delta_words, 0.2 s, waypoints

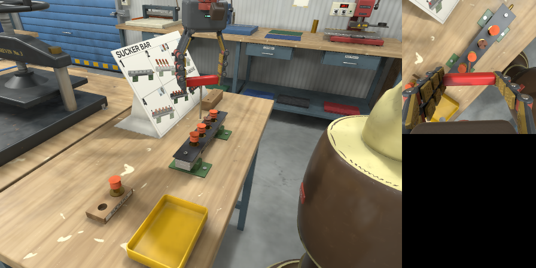R 6 211 599, -2 100 1, 95 2 33, 89. Camera 445, 1 53 85, 100 -2 0

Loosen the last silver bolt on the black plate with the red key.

R left 13 up 1 near 34 tipnear 1 cw 28 close 13
